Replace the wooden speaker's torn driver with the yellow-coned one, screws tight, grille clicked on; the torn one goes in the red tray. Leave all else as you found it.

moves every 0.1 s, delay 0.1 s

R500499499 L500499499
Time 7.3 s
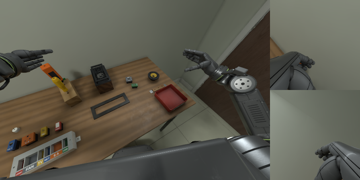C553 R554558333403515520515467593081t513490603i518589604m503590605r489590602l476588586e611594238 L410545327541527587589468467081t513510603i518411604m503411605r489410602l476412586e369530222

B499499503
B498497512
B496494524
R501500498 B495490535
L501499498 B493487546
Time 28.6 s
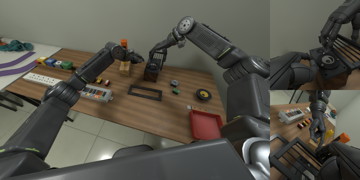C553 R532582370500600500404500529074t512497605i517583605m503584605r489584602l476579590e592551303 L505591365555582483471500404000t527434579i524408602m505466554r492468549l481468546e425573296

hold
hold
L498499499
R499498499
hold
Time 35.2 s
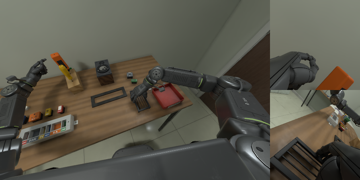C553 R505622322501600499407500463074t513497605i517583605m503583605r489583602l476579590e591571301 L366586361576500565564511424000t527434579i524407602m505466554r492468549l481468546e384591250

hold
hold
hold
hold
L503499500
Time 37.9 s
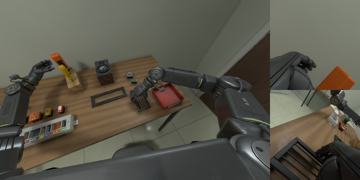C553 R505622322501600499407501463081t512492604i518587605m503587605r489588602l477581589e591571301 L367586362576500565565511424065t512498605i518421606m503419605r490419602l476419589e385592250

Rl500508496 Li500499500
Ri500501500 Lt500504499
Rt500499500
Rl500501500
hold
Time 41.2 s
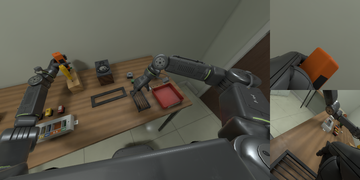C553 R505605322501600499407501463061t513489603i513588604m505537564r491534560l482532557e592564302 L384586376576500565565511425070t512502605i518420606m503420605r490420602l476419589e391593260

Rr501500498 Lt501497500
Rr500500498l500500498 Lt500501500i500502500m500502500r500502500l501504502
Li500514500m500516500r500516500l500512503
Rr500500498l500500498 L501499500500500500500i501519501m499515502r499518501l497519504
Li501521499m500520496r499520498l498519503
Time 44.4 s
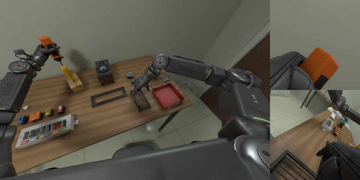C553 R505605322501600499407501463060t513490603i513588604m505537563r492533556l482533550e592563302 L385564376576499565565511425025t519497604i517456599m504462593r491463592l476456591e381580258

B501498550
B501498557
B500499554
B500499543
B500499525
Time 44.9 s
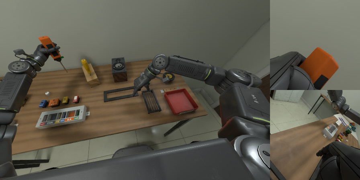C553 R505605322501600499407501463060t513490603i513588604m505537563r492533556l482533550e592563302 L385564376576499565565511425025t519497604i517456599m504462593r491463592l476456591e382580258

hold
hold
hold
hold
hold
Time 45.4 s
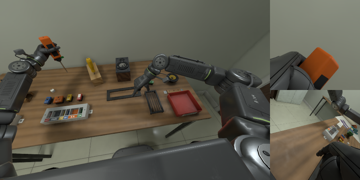C553 R505605322501600499407501463060t513490603i513588604m505537563r492533556l482533550e592563302 L385564376576499565565511425025t519497604i517456599m504462593r491463592l476456591e381580258

hold
hold
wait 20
R498498505498507503500t500509501i500495501 L522495507500504500500
R496497512496514505500t500515501i500490501 L542493515500508500500
R494497517494519507500t500516501i500488501 L558491521500511500500
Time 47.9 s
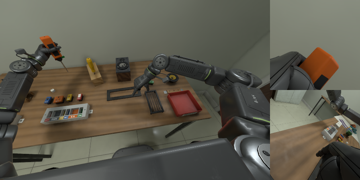C553 R504604324499600497405498469050t513497604i513582606m505537563r492533556l482533550e593564302 L390563378578499562562511422025t519497604i517456599m504462593r491463592l476456591e383580261

R494497519493520508500t500513500i500491499 L563491523499512501500
R493497518493520509500t500514500i500491499 L563490521499512501500
R493496518494521509500t500513500i500490500 L563490519500512501500
R493496518494521508500t500512500i500487500 L563490515500512501500e522495529
R493496518494521508500t500509500i500488500 L563491512500513500500e522495526
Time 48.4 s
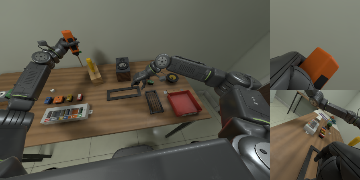C553 R501603331486599490401486496024t513516604i513568605m505537563r492533556l482533550e593566301 L414560386587500549549511413025t519497604i517456599m504462593r491463592l476456591e389579270

R492496518494521508500t500508500i500488500 L563491507500513500500e519494523
R492497517494520508500t500501499i500494499 L563490502500512500500
R492496517494520508500t502518494i503481494m500500498r500501498l501501499 L563490496500512501500
R492496517494520509500t500502500i500496500m501500500r500501500l501500500 L563490491500512501500
R492496517494521509500e500500500 L563490487500512501500
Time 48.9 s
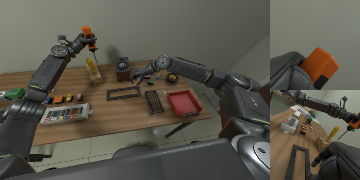C553 R496601340470594487408475530000t514532602i515546603m505537562r492534555l482533549e594567299 L444556387595500531531511405025t519497604i517456599m504462593r491463592l476456591e397577280

R492497517494521509500t499495502m500500501r500500501 L563491484499512500500
R492497517494521508500t501515495i502485494m500500499r500500499l500500499 L563491482499513500500
R492497517494521508500t500500501i500501500m499500500r500499500l499500500 L560493481500512500500
R492496517494521508500t500507498i501492497m500500499r500500499l500500499 L549498484500510501500
R492496516494521508500t499493502i499508502m500500501r500500501l500500501 L536505488500507501500e512503507
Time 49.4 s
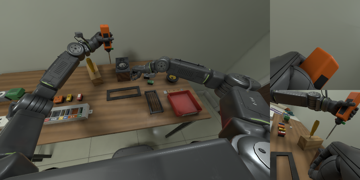C553 R493600347457589489423469556000t513532603i514546603m505537562r492534555l482533549e593567300 L467554381599500515515510402025t519497604i517456599m504462593r491463592l476456591e401576283

R491496516493521508500 L520505492e508503504
R491496516493520508500i499507502 L509503495500502500500e505502502
R491497516494520508500 Le503501501
R491497516494521508500
R491497516494521508500
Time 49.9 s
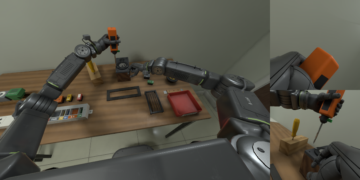C553 R488599355443582496450469581005t512527604i513552605m505537563r492534556l482533550e590570301 L475556379599500510510510401025t519497604i517456599m504462593r491463592l476456591e404578285

R491496516494521509500
R491496517494521508500
R491497516493521508500
R491497516493521508500
R492497515494520508500
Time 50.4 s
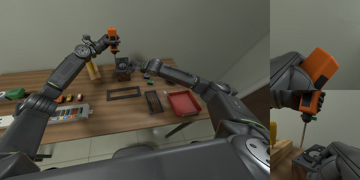C553 R484598363434575507480474594005t512527604i513552605m505537563r492534556l482533550e583580301 L474556379599500510510510401025t519497604i517456599m504462593r491463592l476456591e404578285

R494497511496515506500
hold
hold
hold
L501499499
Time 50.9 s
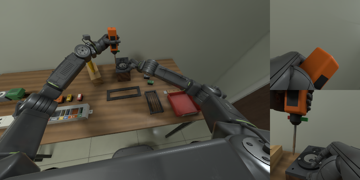C553 R483597366432572513494477597005t512527604i513552605m505537563r492534556l482533550e579584301 L474556379599500510510510401025t519497604i517456599m504462593r491463592l476456591e404578285

hold
hold
hold
L500498498
R500499498 L499498497
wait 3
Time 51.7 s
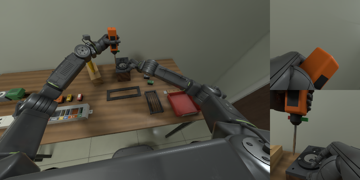C553 R483597366432572513494476597005t512527604i513552605m505537563r492534556l482533550e579584301 L474556379599500510510510401025t519497604i517456599m504462593r491463592l476456591e404578284

hold
R500507498 L500499498503504499500
R500514498e499504498 L500498498505508498500
R500518498 L501498497507511496500
R501516499 L501498497507512496500
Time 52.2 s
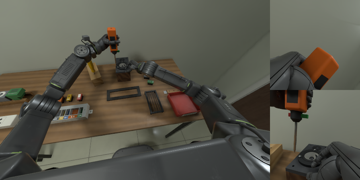C553 R483600366432572513494476597005t512527604i513552605m505537563r492534556l482533550e579585301 L474556378600498505505513401025t519497604i517456599m504462593r491463592l476456591e407580285

R501510499 L501499497506509496500
hold
hold
hold
hold
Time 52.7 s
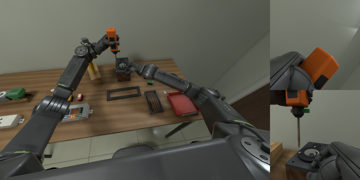C553 R483603366431572514494476597005t512527604i514552605m505537563r492534556l482533550e579587300 L474555378600494495496520402025t519497604i517456599m504462593r491463592l476456591e414584287

Ri498499500
R500504499
hold
L500499500
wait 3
L501502499500500501500
L502506499
Ri498499500 L502510500
L501511500
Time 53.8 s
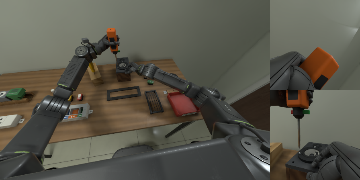C553 R483602366431571514494475597005t512527604i513552605m505537563r492534556l482533550e579587300 L475557378600494495496520402025t519497604i517456599m504462593r491463592l476456591e414585287

L501511500
Ri499498500 L501511499
L500508499
L500504499
hold
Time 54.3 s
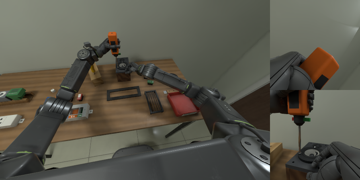C553 R483602367431571514494475597005t512527604i513552606m505537563r492534556l482533550e579587301 L475560378600494495496520402025t520497604i517456599m504462593r491463592l476456591e415586287

hold
hold
hold
hold
L499503501
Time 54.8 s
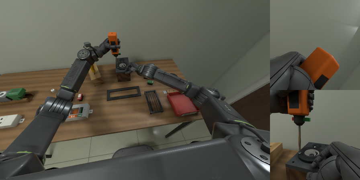C553 R482602367431571514494475597005t512527604i513552606m505537563r492534556l482533550e579587301 L475560378600495495496520402025t520497604i517456599m504462593r491463592l476456591e415586287

hold
hold
L499503500
Ri499499499
hold
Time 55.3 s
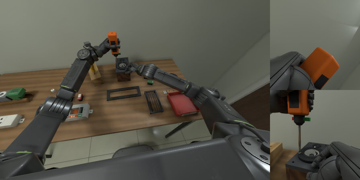C553 R482602367431571514494475597005t512527604i513551606m505537563r492534556l482533550e579587301 L475560378600495495496520402025t520497604i517456599m504462593r491463592l476456591e415586288

hold
hold
hold
L499503500
hold
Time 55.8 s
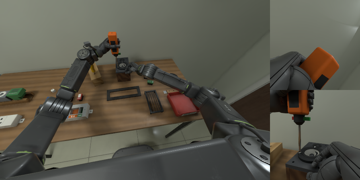C553 R482602367431571514494475597005t512527604i513552605m505537563r492534556l482533550e579587301 L475560378600495495496520402025t520497604i517456599m504462593r491463592l476456591e415586287

hold
hold
L500503500
hold
hold
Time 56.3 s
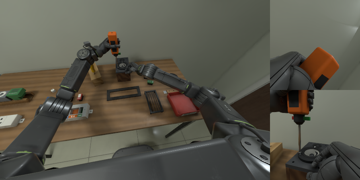C553 R482602367431571514494475597005t512527604i513552605m505537563r492534556l482533550e579587301 L475560378600495495496520402025t520497604i517456599m504462593r491463592l476456591e415586287

Ri499498500 L499503500
hold
hold
L499503500
hold
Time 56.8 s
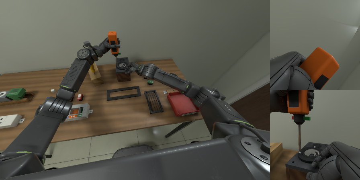C553 R482602367431571514494475597005t512527604i513552606m505537563r492534556l482533550e579587301 L475560378600495495496520402025t520497604i517456599m504462593r491463592l476456591e415586287

hold
hold
hold
hold
hold
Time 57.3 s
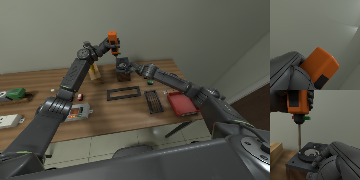C553 R482602367431571514494475597005t512527604i513552606m505537563r492534556l482533550e579587301 L475560378600495495496520402025t520497604i517456599m504462593r491463592l476456591e415586287

hold
L499505501
hold
hold
hold
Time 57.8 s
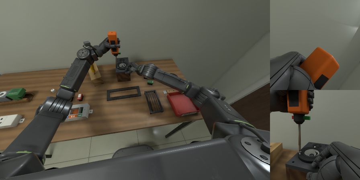C553 R482602367431571514494475597005t512527604i513552606m505537563r492534556l482533550e579587301 L475560378600495495496520402025t520497604i517456599m504462593r491463592l476456591e415586288

hold
Ri499498499
hold
hold
hold
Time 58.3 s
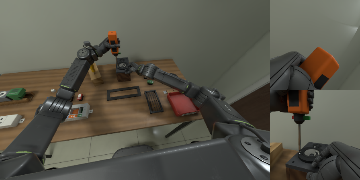C553 R482602367431571514494475597005t512527604i513552605m505537563r492534556l482533550e579587301 L475560378600495495496520402025t520497604i517456599m504462593r491463592l476456591e415586288

hold
hold
hold
hold
hold
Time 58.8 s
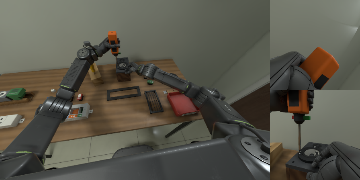C553 R482602367431571514494475597005t512527604i513552605m505537563r492534556l482533550e579587301 L475560378600495495496520402025t520497604i517456599m504462593r491463592l476456591e415586288

L500505500
L500502500
L499499500
L499496500
L499492500
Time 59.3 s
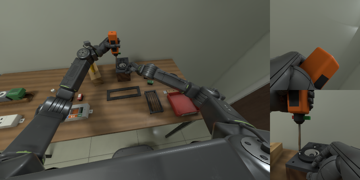C553 R482602367431571514494475597005t512527604i513551605m505537563r492534556l482533550e579587301 L475559378600495495496520402025t520497604i517456599m504462593r491463592l476456591e415586287

L501488501
L503485505
L506489512
Ri499499500 L509494520
L510498525
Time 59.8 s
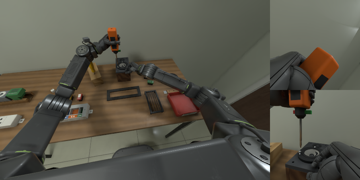C553 R483602367432572514494475597005t512527604i513551605m505537563r492534556l482533550e579587300 L476555381600494495496520402025t520497604i517456599m504462593r491463592l476457590e418582290

L511499526
L512499526
Ri499500500 L512499524
L509499517
L505500508
